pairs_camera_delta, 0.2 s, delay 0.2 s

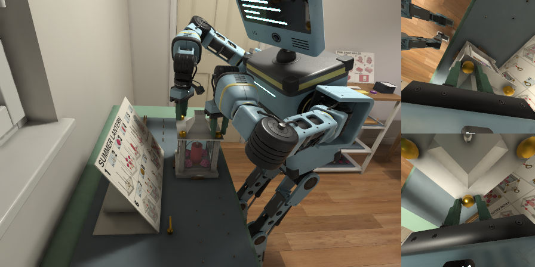R -78 -74 970, -9 86 51, -43 43 -79, 33. L 65 -6 878, -9 85 51, -89 17 -43, 33. Base. Camera 1514, 8 -86 -51

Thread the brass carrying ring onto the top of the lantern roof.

R: position x=-4 y=-34 z=-1 | L: position x=+1 y=-25 z=-21 rotation rx=+0.2 ry=-2.5 rz=-1.6 | base forward=+0 left=+0 turn_left=+0.0
